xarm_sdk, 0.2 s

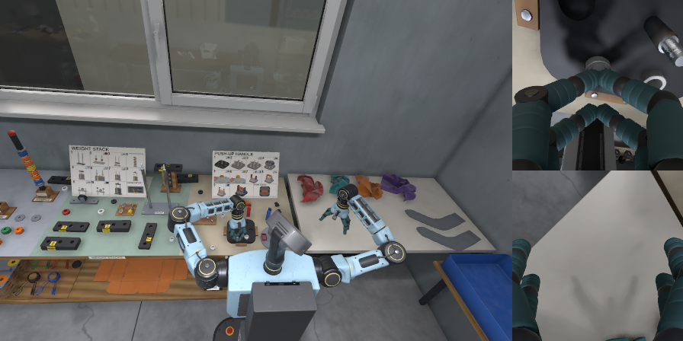R 378 -382 207, -1 0 -100, 65 76 -1, 112, tips 19 -66 131, 19 66 131, -19 66 131, -19 -66 131. L 413 103 38, -23 -6 -97, 26 -97 0, 0, tips 18 7 128, 19 -5 128, -19 -6 129, -19 6 129. Base. Camera -457 186 1236, 76 -12 -64, -7 -99 10
right.set_servo_cartesian([377.7, -381.9, 207.0, -179.7, -0.2, 139.8])
right.set_gripper_position(850)
right.move_thumb(18.6, -65.9, 131.1)
right.move_index(18.6, 65.8, 131.2)
right.move_middle(-18.6, 65.8, 131.2)
right.move_ring(-18.6, -65.8, 131.2)
left.set_servo_cartesian([412.6, 102.6, 38.0, -179.7, 13.8, 15.1])
left.set_gripper_position(0)
left.move_thumb(18.5, 6.9, 128.4)
left.move_index(18.6, -4.8, 127.8)
left.move_middle(-18.6, -6.3, 128.6)
left.move_ring(-18.6, 5.9, 128.6)
base.move(0.0, 0.0, 0.0)

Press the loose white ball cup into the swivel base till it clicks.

right.set_servo_cartesian([377.7, -381.9, 206.9, -179.7, -0.2, 139.8])
right.move_thumb(18.6, -65.8, 131.2)
right.move_index(18.6, 65.7, 131.2)
right.move_middle(-18.6, 65.7, 131.2)
right.move_ring(-18.6, -65.7, 131.2)
left.set_servo_cartesian([412.0, 102.9, 27.1, -179.7, 13.9, 15.1])
left.set_gripper_position(66)
left.move_thumb(18.5, 12.1, 130.8)
left.move_index(18.6, -12.9, 131.3)
left.move_middle(-18.6, -12.2, 131.5)
left.move_ring(-18.6, 12.6, 131.2)
base.move(0.0, 0.3, 0.0)
